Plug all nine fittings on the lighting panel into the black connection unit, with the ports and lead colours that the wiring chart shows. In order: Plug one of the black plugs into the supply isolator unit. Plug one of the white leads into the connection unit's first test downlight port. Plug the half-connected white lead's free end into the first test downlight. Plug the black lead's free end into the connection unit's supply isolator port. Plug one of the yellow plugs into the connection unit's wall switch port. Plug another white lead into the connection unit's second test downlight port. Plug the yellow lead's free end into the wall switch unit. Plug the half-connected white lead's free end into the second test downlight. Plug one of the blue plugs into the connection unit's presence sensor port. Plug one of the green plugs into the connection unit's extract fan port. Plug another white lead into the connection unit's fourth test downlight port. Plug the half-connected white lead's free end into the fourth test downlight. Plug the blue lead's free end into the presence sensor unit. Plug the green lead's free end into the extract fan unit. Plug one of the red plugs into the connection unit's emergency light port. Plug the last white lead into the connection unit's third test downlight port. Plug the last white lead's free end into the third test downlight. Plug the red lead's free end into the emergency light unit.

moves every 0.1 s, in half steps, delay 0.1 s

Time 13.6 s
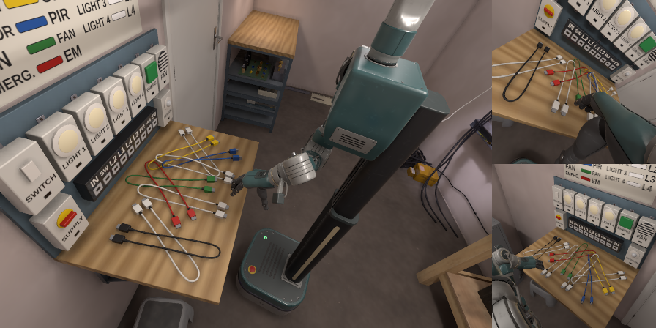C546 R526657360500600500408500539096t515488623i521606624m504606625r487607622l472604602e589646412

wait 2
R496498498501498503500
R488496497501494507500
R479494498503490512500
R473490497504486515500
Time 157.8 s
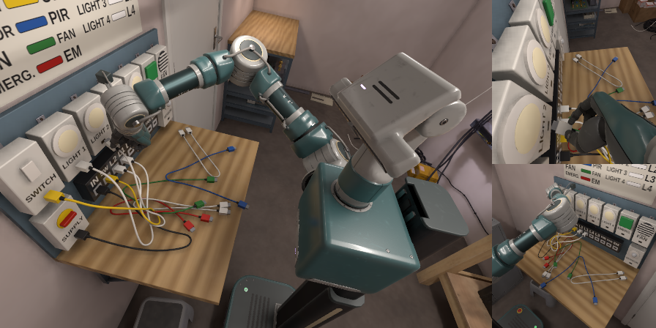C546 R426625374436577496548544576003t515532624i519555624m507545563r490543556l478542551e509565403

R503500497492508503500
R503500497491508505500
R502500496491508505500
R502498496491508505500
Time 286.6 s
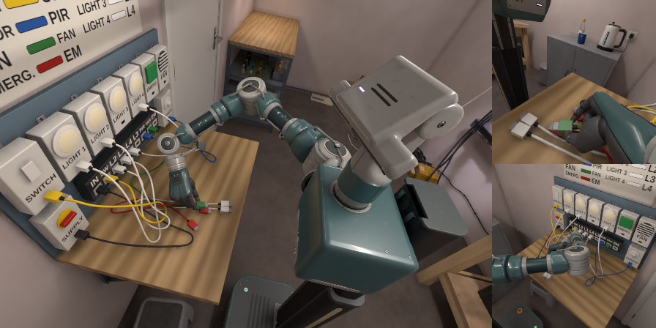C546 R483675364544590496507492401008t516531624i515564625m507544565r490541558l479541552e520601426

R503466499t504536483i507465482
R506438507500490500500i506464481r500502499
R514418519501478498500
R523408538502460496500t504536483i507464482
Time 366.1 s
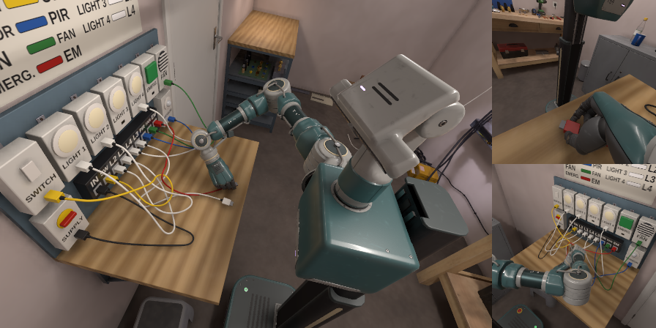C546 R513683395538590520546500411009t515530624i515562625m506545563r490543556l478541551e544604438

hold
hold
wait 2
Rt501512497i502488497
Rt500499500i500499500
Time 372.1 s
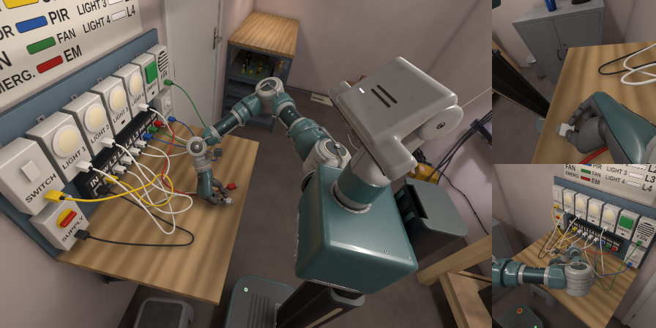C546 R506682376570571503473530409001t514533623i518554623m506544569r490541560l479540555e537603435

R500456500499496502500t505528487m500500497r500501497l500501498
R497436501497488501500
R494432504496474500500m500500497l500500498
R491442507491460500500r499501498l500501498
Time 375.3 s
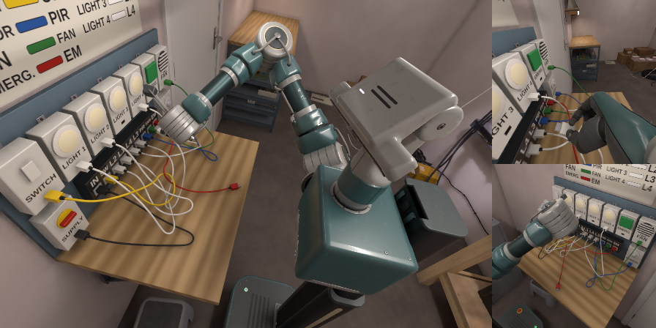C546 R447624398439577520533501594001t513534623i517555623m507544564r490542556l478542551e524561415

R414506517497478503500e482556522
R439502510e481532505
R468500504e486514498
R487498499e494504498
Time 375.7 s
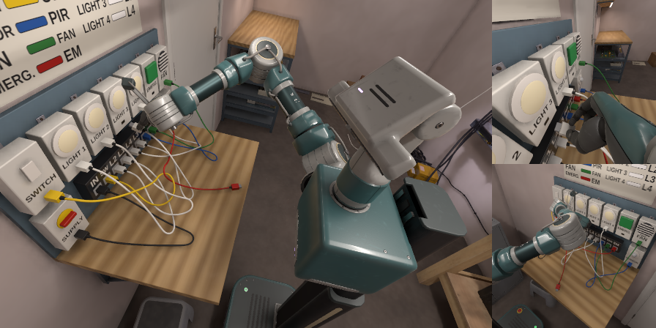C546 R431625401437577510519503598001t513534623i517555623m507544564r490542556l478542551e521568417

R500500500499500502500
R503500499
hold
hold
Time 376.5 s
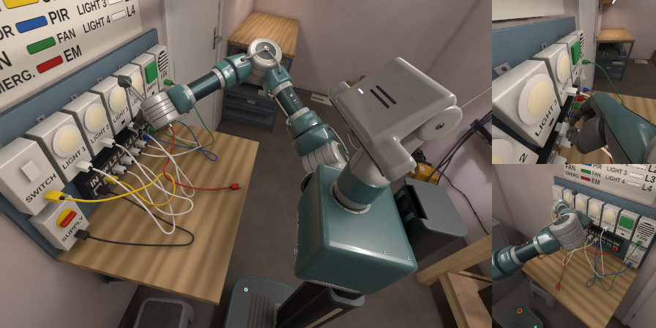C546 R430625401437577507518506598001t513534623i517555623m507545563r490543556l478542551e522569418

R501498503489496495500t504520492i502484492
R500498500489496495500
R500498500486496496500i500484492
R500498500486498496500
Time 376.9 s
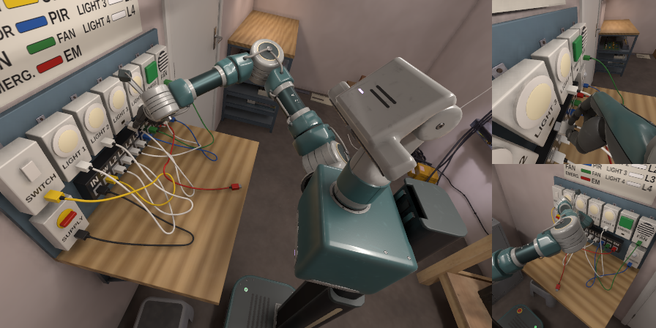C546 R430625401439579499516514598001t514534623i518555624m507545563r490543556l478542551e524570420

R502498501486498496500t503518493
R502498501488498497500
R502498501488498497500
R502498501486498496500
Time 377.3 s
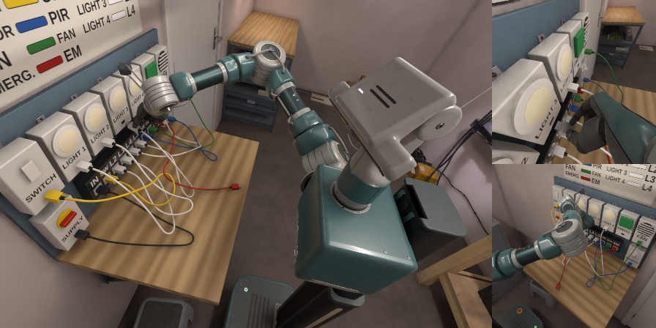C546 R430625402441580491515523596001t514534623i516556624m507545563r490543556l478542551e525571422

R500498500486498498500i503484493
R500500500487498499500
R500500500488498497500
R502500501486498496500
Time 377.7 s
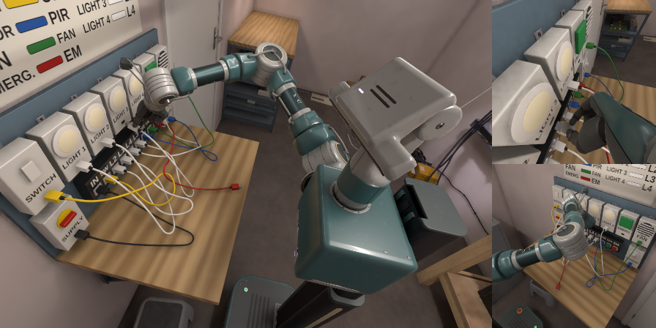C546 R429626402442580482515532594001t513535623i516556624m507545563r490543556l478542551e527573423

R502498501486498498500
R501498503486500498500
R502498501486500498500
R500500500486498498500
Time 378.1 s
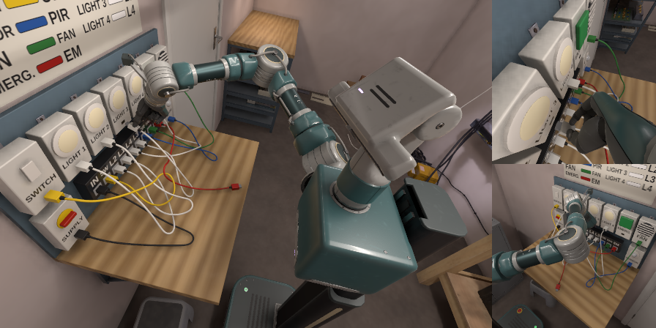C546 R429626402444579474515540591001t513535623i516556624m507545563r490543556l478542551e528574425

R500500500487498499500
R502500501487500499500
R502500501486500498500
R502498501485500500500
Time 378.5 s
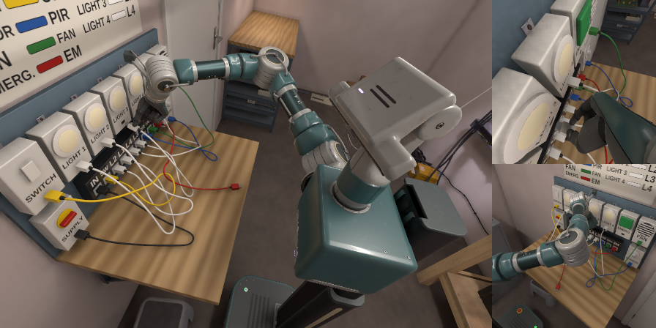C546 R429626403445576465515549586001t513535623i516556624m507545563r490543556l478542551e529576427

R502498501485500500500
R502498501485500500500
R500500500487500501500
R500500500487500501500
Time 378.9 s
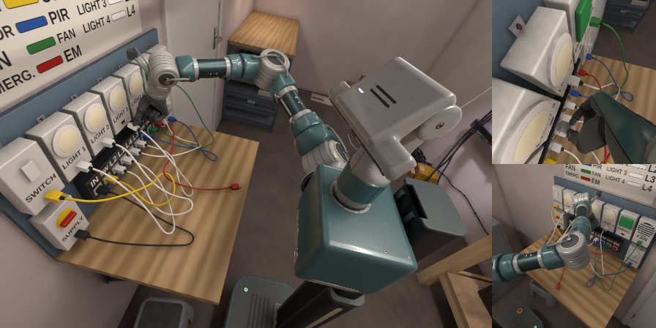C546 R429626403445572457515559580001t513535623i516556624m507545563r490543556l478542551e531578428

R502500501485500500500
R502500501485502500500
R502500501485502500500
R503500499485500500500
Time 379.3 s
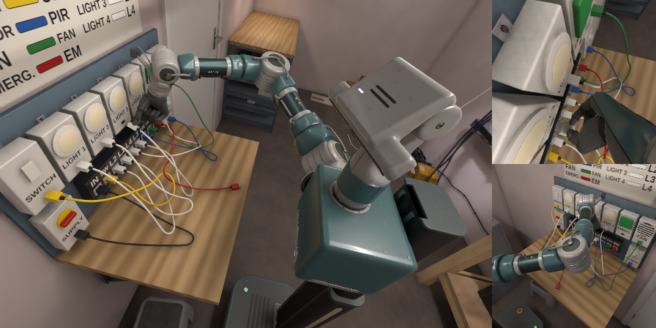C546 R429626403445567450515567573001t513535623i516556624m507545563r490543556l478542551e532581429

R502500501487500501500
R502500501487502501500e505504504
R500500500485502500500
R501500498484502502500
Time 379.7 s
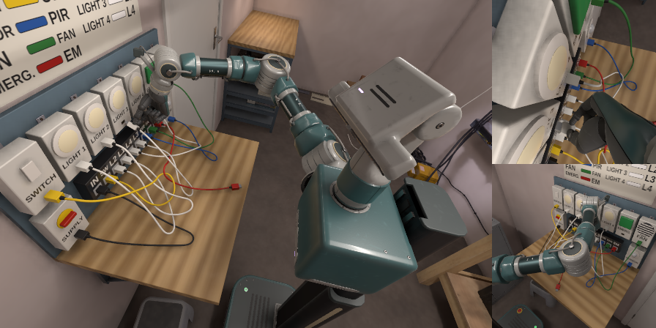C546 R429626404444561444516574565001t513535623i516556624m507545563r490543556l478542551e533582430

R502500501484502502500
R502500501486502503500
R502500501486502503500
R503500499486502503500
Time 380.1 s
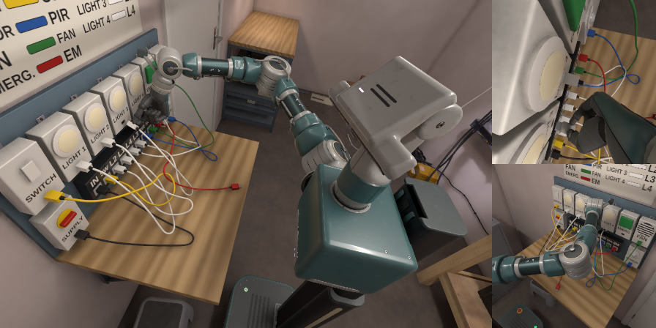C546 R428626404443555439516580558001t513535623i516556624m507545563r490543556l478542551e534584432

R503502499484502502500
R503500499484504502500
R502500501484504502500
R503500499486502503500
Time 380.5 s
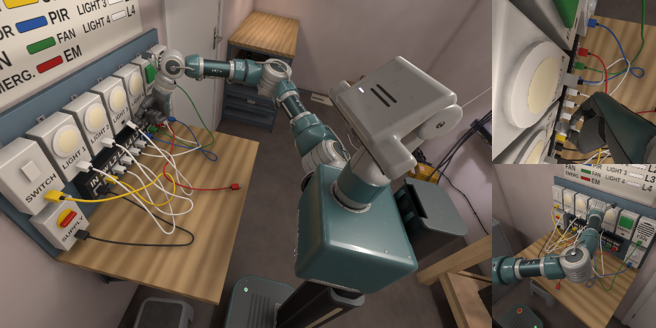C546 R428626404441546434516587547001t513535623i516556624m507545563r490543556l478542551e536587433

R503502499488502503500
R501500498490502502500
hold
hold
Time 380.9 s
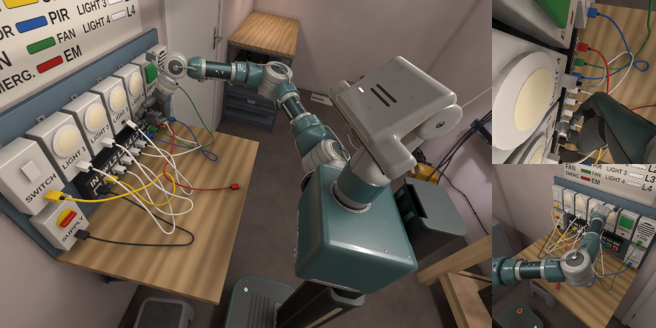C546 R428627404439540432515591539001t513535623i516556624m507545563r490543556l478542551e537589434

hold
R503498497
hold
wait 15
R502498496503500499500
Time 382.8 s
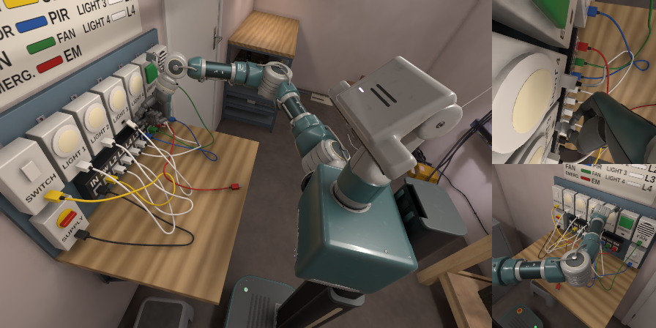C546 R428627404439540432515591539001t513535623i516556624m507545563r490543556l478542551e537589434

R502496496506500496500
R500496496509500493500
R500494496511498494500
R500494496512498492500
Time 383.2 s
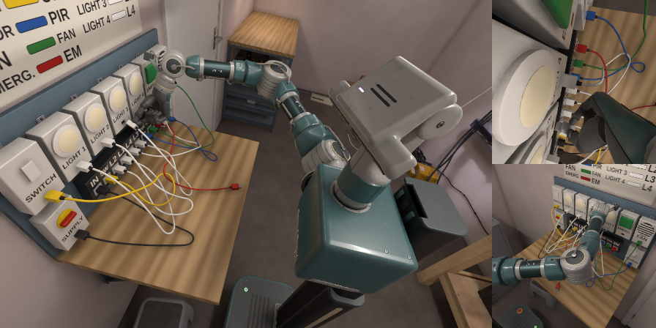C546 R428626404441546434518588545001t513535623i516556624m507545563r490543556l478542551e535587433

R502494496512498492500
R502496496514498493500
R501496494514498493500
R501496494514500493500
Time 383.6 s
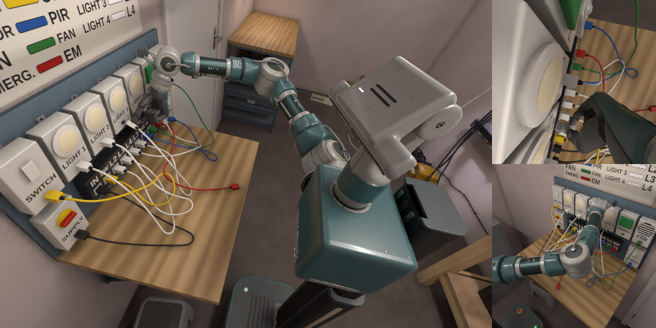C546 R428626404445555437522582553001t513535623i516556624m507545563r490543556l478542551e532584431

R500496496514500493500
R502496496513498495500
R502496496513498495500
R501496494514498493500
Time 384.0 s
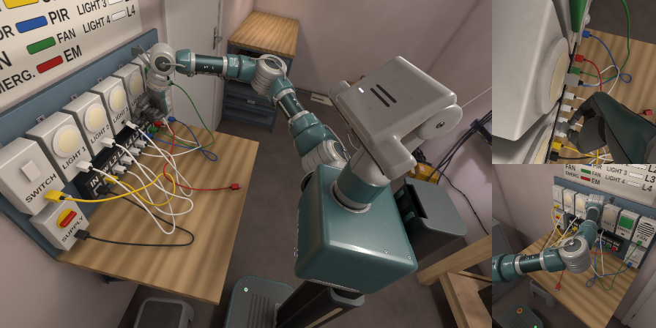C546 R428626404448563442525576561001t513535623i516556624m507545563r490543556l478542551e529582428

R500494496514500493500
R501494494514500493500
R501496494511500494500e485484485
R500498496511498494500
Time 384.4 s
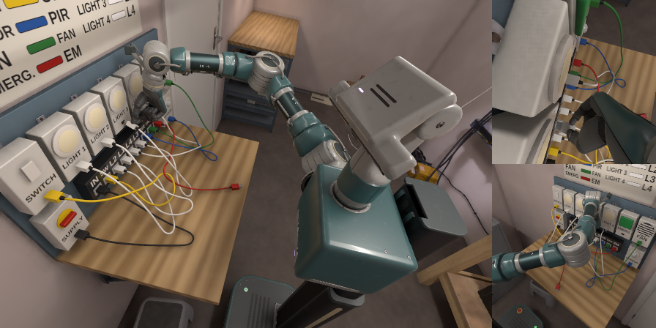C546 R428626404451571449528568567001t513535623i516556624m507545563r490543556l478542551e526578425

R500498496509498495500
R502498496505500498500
hold
hold
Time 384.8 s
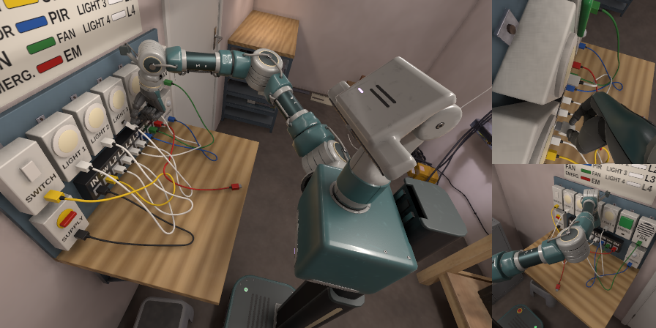C546 R428626404453574451529565570001t513535623i516556624m507545563r490543556l478542551e525577424

hold
hold
hold
hold
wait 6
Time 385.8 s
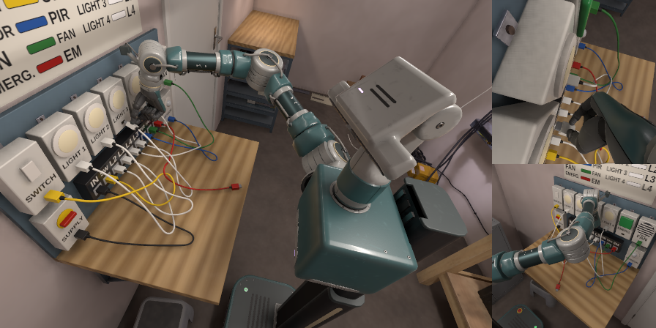C546 R428626404453574451529565570001t513535623i517556624m507545563r490543556l478542551e525577424

hold
hold
hold
hold
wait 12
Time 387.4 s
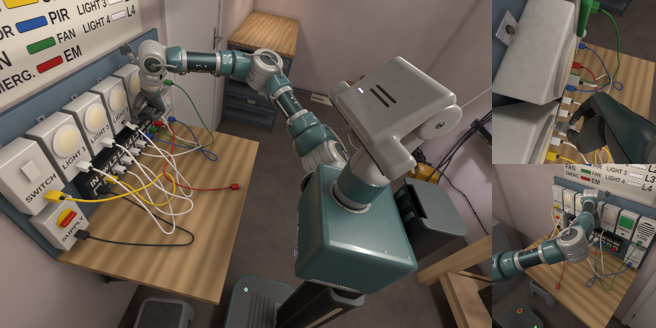C546 R428626404453574451529565570001t513535623i517556624m507545563r490543556l478542551e525577424

hold
hold
hold
hold
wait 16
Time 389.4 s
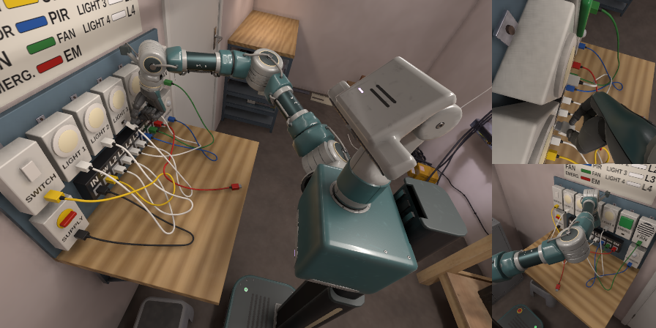C546 R428626404453574451529565570001t513535623i517556624m507545563r490543556l478542551e525577424

hold
hold
hold
hold
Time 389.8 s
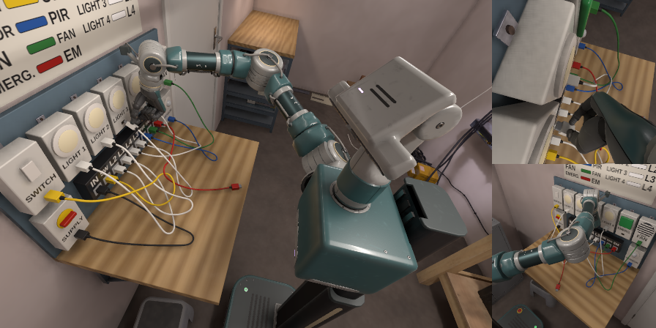C546 R428626404453574451529565570001t513535623i517556624m507545563r490543556l478542551e525577424

hold
hold
hold
hold
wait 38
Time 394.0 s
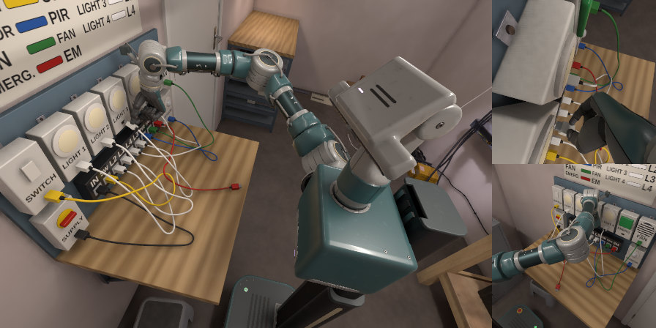C546 R428626404453574451529565570001t513535623i517556624m507545563r490543556l478542551e525577424

hold
R514498497500502500500
R530500496500504500500
R554500495499508502500
R574502495499512502500
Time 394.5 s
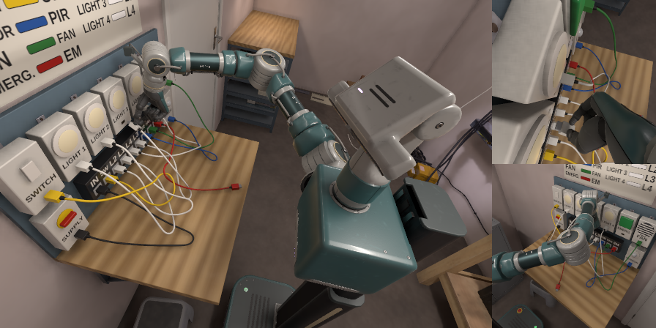C546 R433626403451573453531565569001t513535623i517556624m507545563r490543556l478542551e530577427

R587504496499516502500
R589510495499518502500
R590520498499520502500e574522535
R590528500499522502500e574524530
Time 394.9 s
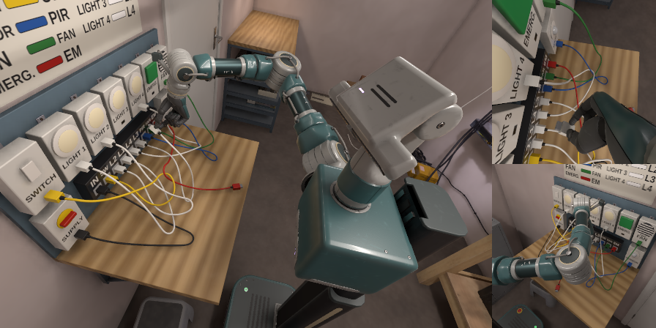C546 R451628403444572459538566565001t513535623i517556624m507545563r490543556l478542551e545581435

R588538503498526504500
R585548506498528504500
R579556508500530504500
R574562510501530503500
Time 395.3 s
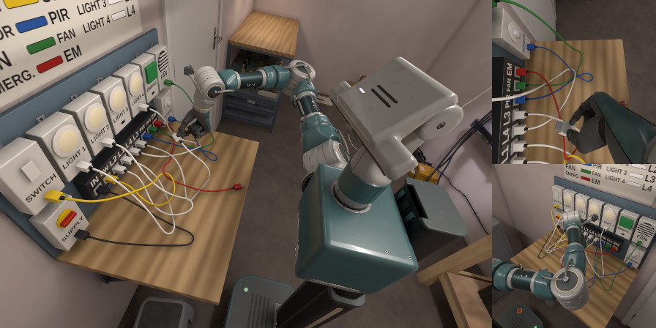C546 R468637406435570471548568556001t513535623i517556624m507545563r490543556l478542551e560589440

R566568509501528503500
R558572508499524502500
R545578507499518502500
R533580505499514502500
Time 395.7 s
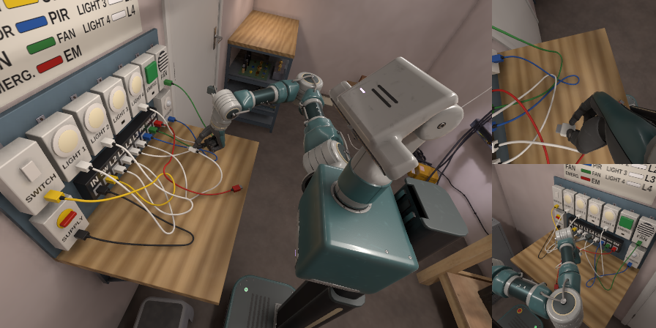C546 R479652408429569483555569547001t513535623i517556624m507545563r490543556l478542551e569598442

R521580502
R513578501500504500500
R508576501
R506572501
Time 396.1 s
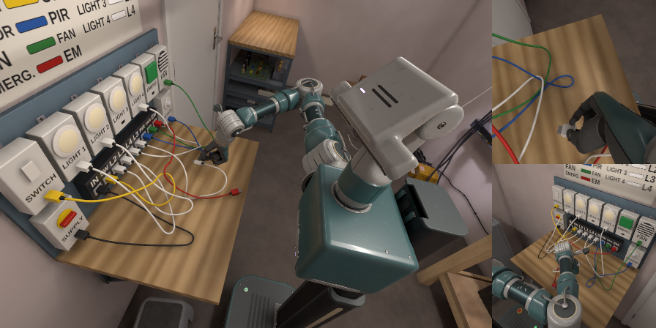C546 R482669409428568486557569544001t513535623i517556624m507545563r490543556l478542551e570601442

R504558500
R503542497
R502530496
R502522496e497512501
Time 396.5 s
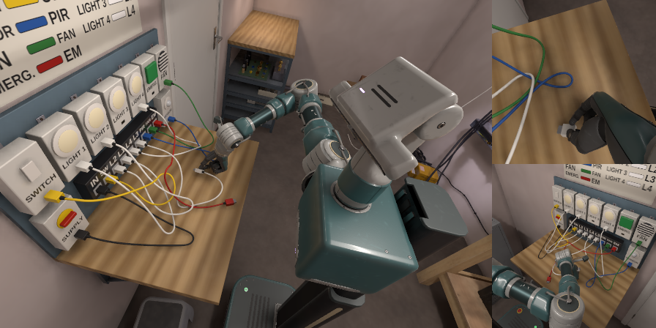C546 R483679409428568486557569544001t513535623i517556624m507545563r490543556l478542551e568602442

R501512498
hold
hold
hold
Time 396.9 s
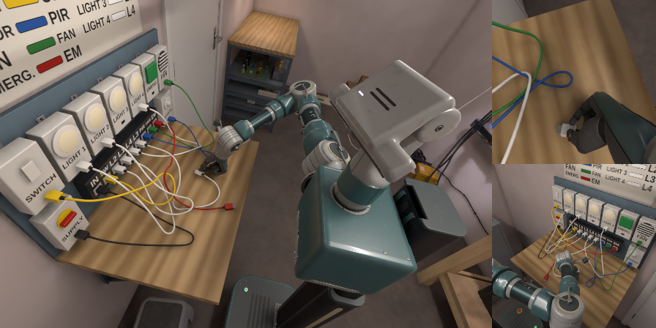C546 R482681410428568486557569544001t513535623i517556624m507545563r490543556l478542551e567603442

hold
hold
hold
R501502498t504516494
Rt503511497i501491496m500500502r500499502l500499501
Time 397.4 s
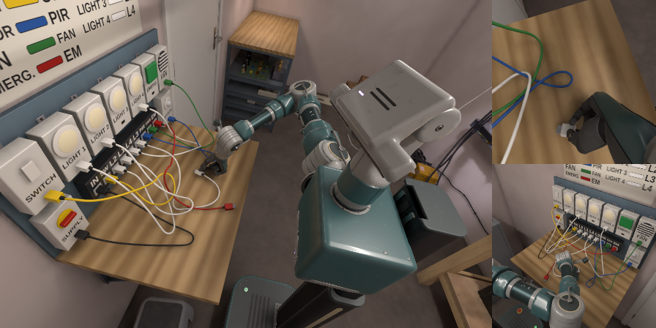C546 R482681409428568486557569544001t513535623i517556624m507545563r490543556l478542551e567603442

Rt503500500i500503500m500498507r500499504l501499503
R501496498t502492501i499511501m500499510r500498508l501498507
R502482496t502490501i499513502l500499505
R502468496503498499500m500500505
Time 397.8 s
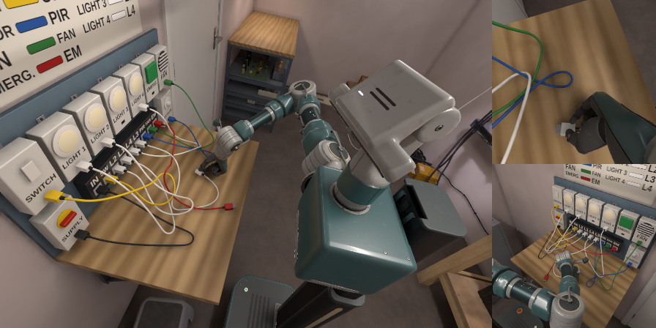C546 R482680410428568486557569544010t515529624i516565625m507544572r490541563l479540557e568603442

R502464494511496494500t500496501i499504501r500500502l500500502
R504470491521492487500r500500502
R503482484531490483500
R504494482539488480500i500499500l501500501
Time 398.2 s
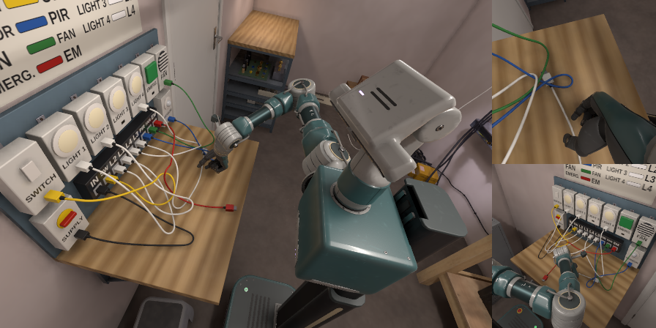C546 R483674408434575492559558556016t515525624i515569626m507543574r490540566l478540559e562601441

R504500482546488481500
R506500481547488481500
R509500480546492485500
R509502480546494489500
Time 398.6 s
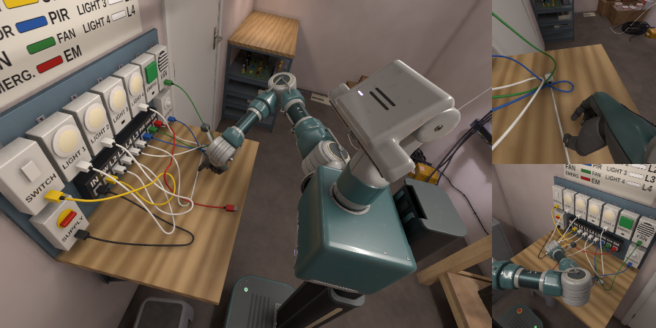C546 R484675406445583512560529575016t515525625i515568626m507543574r490541566l479540559e542598437

R508502482544496493500
R508502482544498495500
R506502485534500497500
R505502489524500500500
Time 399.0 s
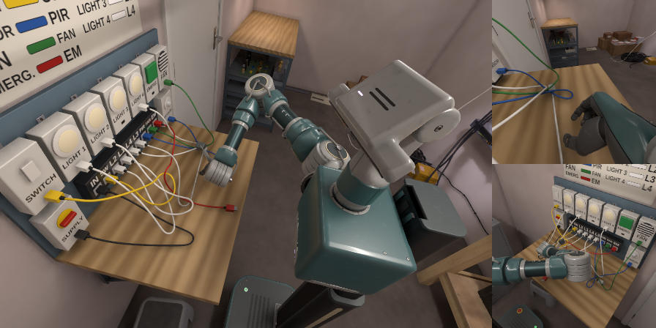C546 R486675403448578535559503581016t515525625i515568626m507543574r490541566l479540559e524600428

hold
R503500497504500500500
hold
hold
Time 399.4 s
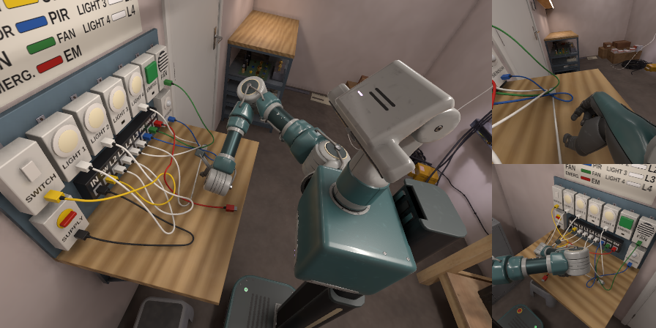C546 R486675403448576539559498581016t515525625i515568626m507543574r490541566l479540559e521601426

R497500503498510499500t500503500i500496500
R490502513495522496500t500504499i500496499
R482504527492538492500t500512497i501488497m500500498r500500498l500500499
R477504538491550492500t500502499i500497499m499500501r500499500l500499500
